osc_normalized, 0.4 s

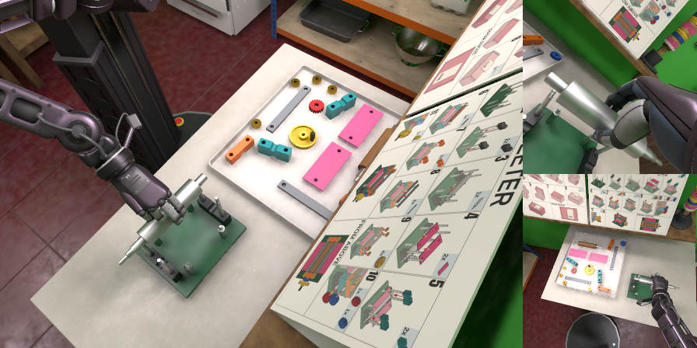R 262 -525 192, 18 -11 -98, 83 -51 21, 30, tips 13 17 105, 20 60 106, 5 60 105, -9 35 47, -18 35 43. Base. Camera 488 -757 802, -10 47 -88, 99 13 -4

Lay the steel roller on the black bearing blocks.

[0.006, 0.018, -0.125, 0.000, 0.000, 0.000, 0.62, 0.000, 0.000, 0.000, 0.000, 0.000, 0.000, 0.000, 0.000, 0.000, 0.000, 0.000, 0.000, 0.000, 0.000, 0.000, -0.001, -0.002, 0.000]
